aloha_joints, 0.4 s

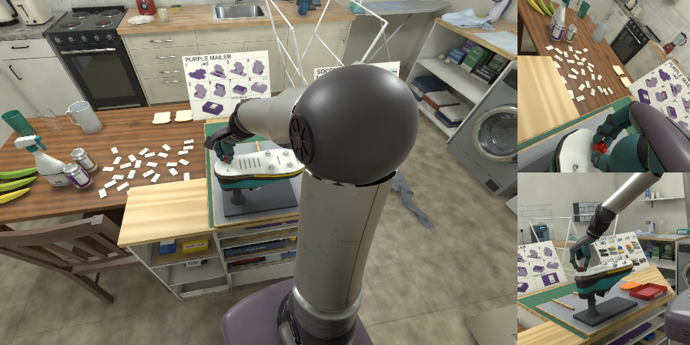R joints -3 14 -2 109 31 27 -47, 535 66 230, -1 -1 -100, 91 41 -2, 9, tips 16 34 124, 24 56 125, 6 59 126, -10 42 56, -22 42 51. Torso joints 752. Base. Camera 16 130 754, 62 -21 -76, -31 -95 0
[-0.045, 0.240, -0.032, 1.898, 0.546, 0.470, -0.828, 0.09, 0.016, 0.034, 0.124, 0.024, 0.056, 0.125, 0.006, 0.059, 0.126, -0.010, 0.042, 0.056, -0.022, 0.042, 0.051, 0.752, 0.000, 0.000, 0.000]

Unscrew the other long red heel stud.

[0.212, 0.449, 0.138, 1.612, 0.673, 1.059, -1.716, 0.00, 0.013, 0.043, 0.121, 0.023, 0.051, 0.123, 0.006, 0.052, 0.123, -0.011, 0.042, 0.056, -0.021, 0.041, 0.051, 0.751, 0.000, 0.000, 0.000]
